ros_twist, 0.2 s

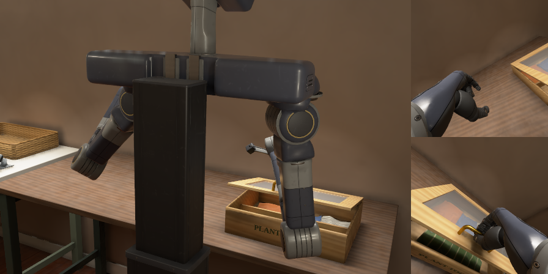R 456 -106 1026, 22 -2 -98, 98 -1 22, 0, tips 15 40 124, 19 51 125, 5 50 124, -13 53 121, -28 53 109. L 425 326 1177, 17 -17 -97, -98 1 -18, 27, tips 15 -18 124, 15 -77 125, 7 -44 75, -10 -40 66, -21 -39 60. Base. Camera -869 -471 1538, 86 44 -25, 46 -89 2

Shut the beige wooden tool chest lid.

right_twist: {linear: {x: -0.022, y: 0.007, z: -0.064}, angular: {x: 0.00, y: 0.00, z: 0.00}}
right_gripper: {position: 0.000}
right_thumb: {thumb_x: 0.000, thumb_y: 0.000, thumb_z: 0.000}
right_index: {index_x: 0.000, index_y: 0.000, index_z: 0.000}
right_middle: {middle_x: 0.000, middle_y: 0.000, middle_z: 0.000}
right_ring: {ring_x: 0.000, ring_y: 0.000, ring_z: 0.000}
right_little: {little_x: 0.000, little_y: 0.000, little_z: 0.000}
left_twist: {linear: {x: 0.000, y: 0.000, z: 0.000}, angular: {x: 0.00, y: 0.00, z: 0.00}}
left_gripper: {position: 0.028}
left_thumb: {thumb_x: 0.000, thumb_y: 0.000, thumb_z: 0.000}
left_index: {index_x: 0.000, index_y: 0.000, index_z: 0.000}
left_middle: {middle_x: 0.000, middle_y: 0.000, middle_z: 0.000}
left_ring: {ring_x: 0.000, ring_y: 0.000, ring_z: 0.000}
left_little: {little_x: 0.000, little_y: 0.000, little_z: 0.000}
cmd_vel: {linear: {x: 0.000, y: 0.000}, angular: {z: 0.00}}
